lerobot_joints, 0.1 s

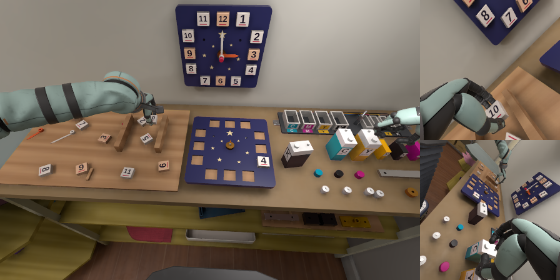R joints 74 98 -80 92 158 -66 -56, 467 -413 154, 0 0 -100, 41 91 0, 13, tips 14 22 91, 15 57 91, 5 37 62. L joints 75 62 -74 101 68 -74 93, 584 213 85, 0 0 -100, -100 -7 0, 27, tips 13 -18 105, 17 -57 106, 3 -58 105. Torso joints 225. Base. Head 3 44. Camera 151 3 540, 61 4 -79, 5 -100 -1
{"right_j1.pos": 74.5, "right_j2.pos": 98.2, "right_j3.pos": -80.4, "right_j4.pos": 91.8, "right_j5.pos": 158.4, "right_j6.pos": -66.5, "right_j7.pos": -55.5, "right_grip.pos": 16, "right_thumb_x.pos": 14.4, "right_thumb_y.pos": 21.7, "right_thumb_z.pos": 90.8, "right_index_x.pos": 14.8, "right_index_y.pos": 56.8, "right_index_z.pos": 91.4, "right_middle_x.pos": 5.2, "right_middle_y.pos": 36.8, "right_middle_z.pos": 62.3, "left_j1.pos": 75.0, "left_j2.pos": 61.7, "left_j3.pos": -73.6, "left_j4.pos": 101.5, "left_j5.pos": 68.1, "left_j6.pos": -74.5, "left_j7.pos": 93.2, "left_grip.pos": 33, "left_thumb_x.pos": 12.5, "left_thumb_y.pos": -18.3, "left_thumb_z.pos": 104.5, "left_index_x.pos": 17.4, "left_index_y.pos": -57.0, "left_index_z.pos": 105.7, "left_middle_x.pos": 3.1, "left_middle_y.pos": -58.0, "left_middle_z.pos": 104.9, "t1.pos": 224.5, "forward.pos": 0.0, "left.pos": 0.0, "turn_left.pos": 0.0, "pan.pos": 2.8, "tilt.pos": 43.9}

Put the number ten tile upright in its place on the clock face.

{"right_j1.pos": 74.5, "right_j2.pos": 98.2, "right_j3.pos": -80.4, "right_j4.pos": 91.8, "right_j5.pos": 158.4, "right_j6.pos": -66.5, "right_j7.pos": -55.6, "right_grip.pos": 16, "right_thumb_x.pos": 14.6, "right_thumb_y.pos": 21.2, "right_thumb_z.pos": 90.6, "right_index_x.pos": 14.8, "right_index_y.pos": 56.6, "right_index_z.pos": 91.9, "right_middle_x.pos": 5.2, "right_middle_y.pos": 36.8, "right_middle_z.pos": 62.4, "left_j1.pos": 76.9, "left_j2.pos": 55.3, "left_j3.pos": -74.0, "left_j4.pos": 102.2, "left_j5.pos": 68.5, "left_j6.pos": -80.4, "left_j7.pos": 99.1, "left_grip.pos": 15, "left_thumb_x.pos": 13.5, "left_thumb_y.pos": -33.3, "left_thumb_z.pos": 100.8, "left_index_x.pos": 17.6, "left_index_y.pos": -46.8, "left_index_z.pos": 103.4, "left_middle_x.pos": 3.3, "left_middle_y.pos": -54.2, "left_middle_z.pos": 103.8, "t1.pos": 224.5, "forward.pos": 0.0, "left.pos": 0.1, "turn_left.pos": 0.0, "pan.pos": 2.9, "tilt.pos": 43.9}
